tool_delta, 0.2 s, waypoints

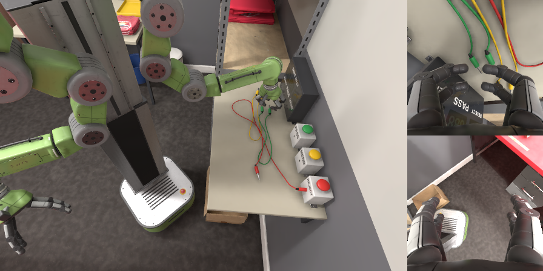R -480 687 126, 49 79 -36, -65 7 -76, 126, tips 18 -74 147, 18 74 147, -18 74 147, -18 -74 147. L 344 719 695, 29 94 15, -78 14 61, 22, tips 18 19 131, 18 -19 131, -18 -19 131, -18 19 131. Base. Camera 776, 2 82 57, 100 -2 0

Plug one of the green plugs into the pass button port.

R500500500500500500500 L503502498501497468501t500500500i500500500m500500500r500500500 B500500500
